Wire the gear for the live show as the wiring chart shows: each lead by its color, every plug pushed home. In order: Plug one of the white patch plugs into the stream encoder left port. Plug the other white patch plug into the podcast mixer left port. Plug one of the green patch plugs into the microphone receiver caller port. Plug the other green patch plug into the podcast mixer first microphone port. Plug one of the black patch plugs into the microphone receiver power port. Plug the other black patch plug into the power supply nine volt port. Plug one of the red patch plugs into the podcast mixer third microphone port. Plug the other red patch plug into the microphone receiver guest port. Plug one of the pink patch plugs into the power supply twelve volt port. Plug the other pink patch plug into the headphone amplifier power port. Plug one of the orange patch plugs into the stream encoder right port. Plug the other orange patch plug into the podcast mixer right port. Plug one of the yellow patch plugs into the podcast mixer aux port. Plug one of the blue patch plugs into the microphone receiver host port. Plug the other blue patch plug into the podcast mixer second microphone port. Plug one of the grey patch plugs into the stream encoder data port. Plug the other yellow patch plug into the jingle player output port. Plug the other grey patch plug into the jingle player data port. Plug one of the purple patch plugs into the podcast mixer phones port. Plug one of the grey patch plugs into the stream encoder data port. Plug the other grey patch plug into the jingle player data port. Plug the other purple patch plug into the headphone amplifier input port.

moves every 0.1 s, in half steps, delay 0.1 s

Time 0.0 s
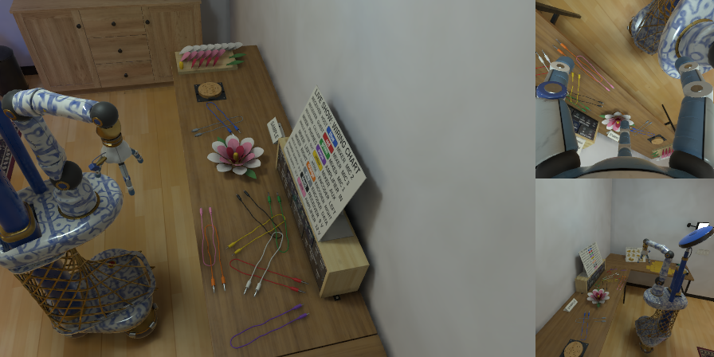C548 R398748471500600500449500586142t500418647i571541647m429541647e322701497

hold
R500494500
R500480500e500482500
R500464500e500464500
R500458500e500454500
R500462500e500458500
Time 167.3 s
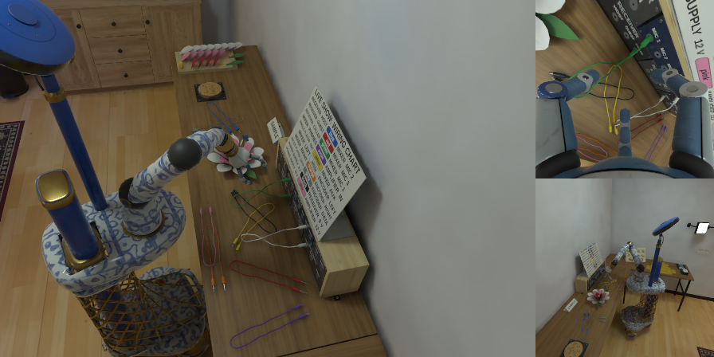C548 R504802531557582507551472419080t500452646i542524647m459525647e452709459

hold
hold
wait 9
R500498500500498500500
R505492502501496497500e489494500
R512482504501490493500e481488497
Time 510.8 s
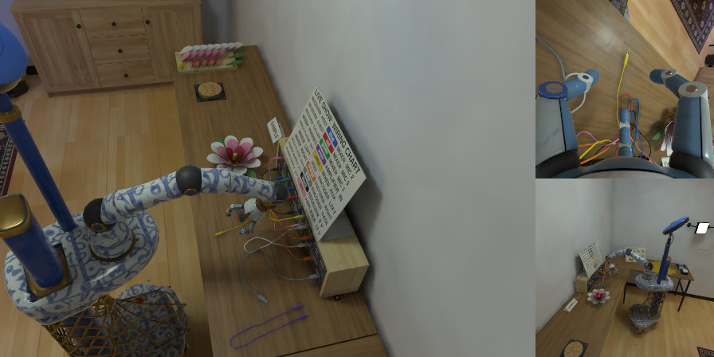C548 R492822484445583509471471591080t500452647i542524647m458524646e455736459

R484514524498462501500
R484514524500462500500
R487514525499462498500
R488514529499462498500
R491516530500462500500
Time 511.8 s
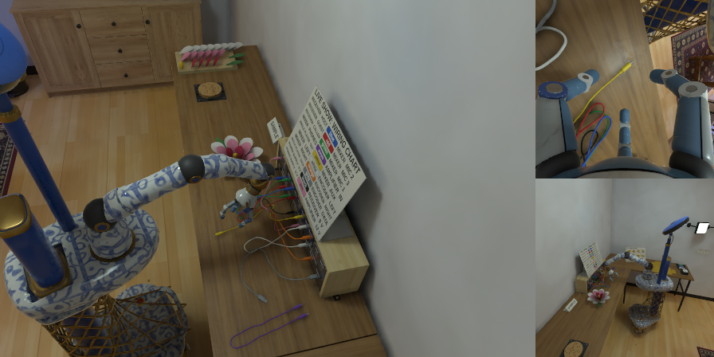C548 R483835494451583473422472556080t500452647i542524647m458524646e453742475

R484526494
hold
hold
hold
R491506495t500501500i499500500m501500500
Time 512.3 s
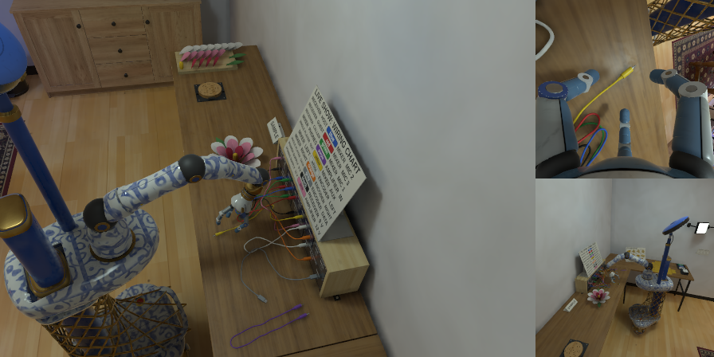C548 R481840492451583473422472555080t500452647i542524647m458524646e453742475

R484512492500502500500t500507497i494497496m506497497
R481514491t500511492i489494490m510494491
R484512492500502500500t500512489i490494488m511494489
R484512494498502501500t500512489i490494490m511494490
R484514494t500510493i490494494m510494494
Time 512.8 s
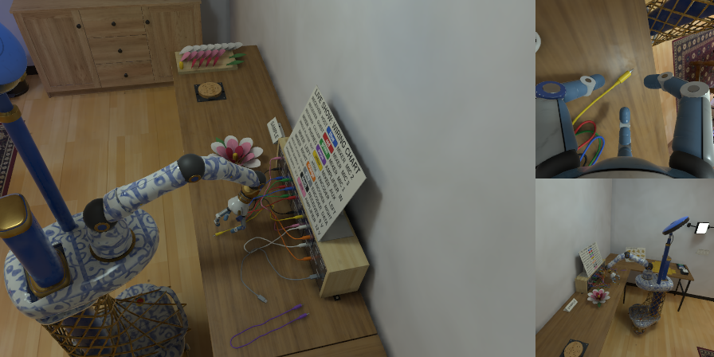C548 R476843490450583474423472557050t500466636i529517635m471517635e453740474

R485516495500502500500t500506497i490494498m509494497
R487514495t500503499i495497499m505497499
R491514495t500503500i496498500m504498500
R492514497t500505500m502499500
R495514498t500500499i496498499m504498499
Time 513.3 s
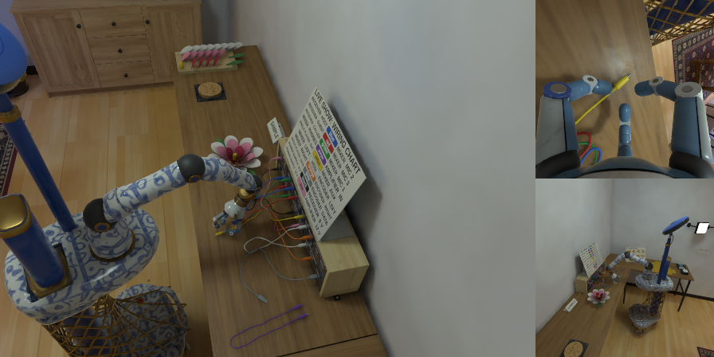C548 R473847489450583474423472557031t500475633i520511633m480511633e453740473

R497514499t500501498i493496496m507496496
R499514498t500501500i499500500m501499500
R500514500t500505499i497498498m504498498
R500514500t500502501i504502502m496502502
R500512500t500501501
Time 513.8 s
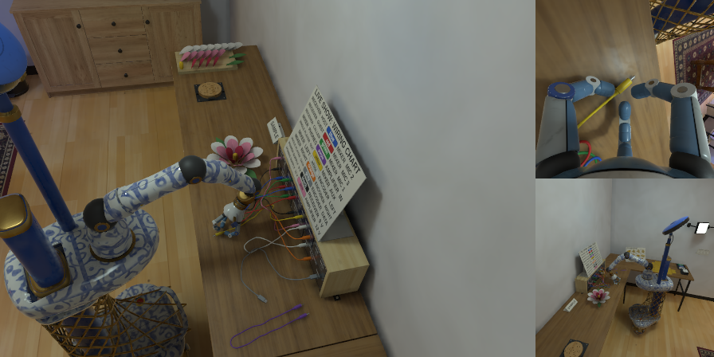C548 R473851489450583474423472557022t500478632i515509631m485509631e454743474

hold
R500502500
hold
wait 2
R500504500
R500508500
